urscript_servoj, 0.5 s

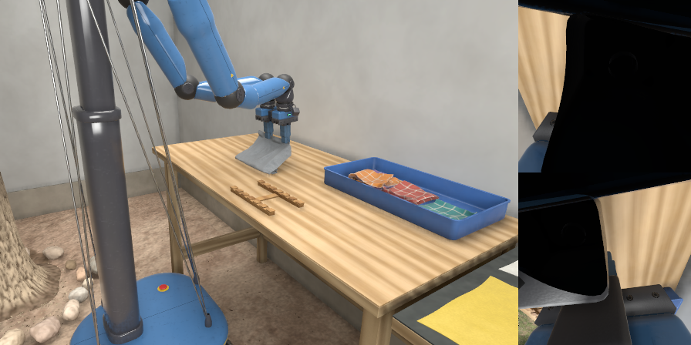R joints -21 25 72 -1 -93 -72, 575 -36 107, 8 0 -100, 100 4 8, 2. L joints -17 22 77 -2 -94 -73, 569 76 102, 9 1 -100, -100 0 -9, 2. Torso joints 770. Base. Camera -331 -1233 478, 52 79 -32, 84 -54 1
servoj([-0.3597, 0.4436, 1.2652, -0.0251, -1.6300, -1.2539]) # right
rq_move(250) # right
servoj([-0.2923, 0.3858, 1.3410, -0.0326, -1.6455, -1.2794]) # left
rq_move(250) # left
set_torso([0.770])
set_base([0.000, 0.000, 0.0000])

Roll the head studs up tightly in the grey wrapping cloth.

servoj([-0.3453, 0.5267, 0.9898, -0.0178, -1.4575, -1.2645]) # right
rq_move(241) # right
servoj([-0.2791, 0.4604, 1.0893, -0.0206, -1.4912, -1.2952]) # left
rq_move(242) # left
set_base([0.000, 0.000, -0.0001])
